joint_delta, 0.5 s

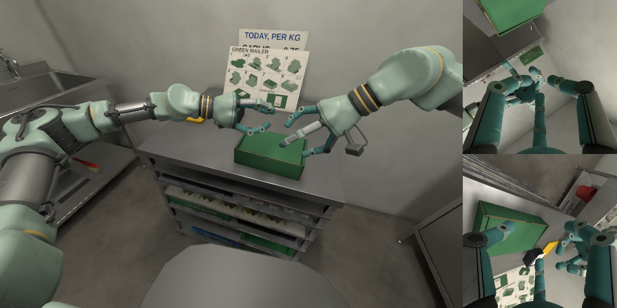R joints 98 43 -77 105 -90 80 139, 498 -72 1028, 11 63 -77, 12 76 64, 90, tips 0 -53 146, 46 27 146, -47 26 146. L joints 92 45 -88 105 -41 24 29, 546 5 1066, 24 -96 -17, 97 24 2, 30, tips 0 23 147, 20 -12 146, -20 -11 146. Torso joints 259. Base. Head 11 41. Camera 108 17 1302, 73 15 -66, 20 -98 0

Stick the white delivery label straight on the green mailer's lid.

R503500499499502500500501t500499500i499500500m500500500 L569470312492732115181501t500500500i500500500m500500500 T499 B500500500
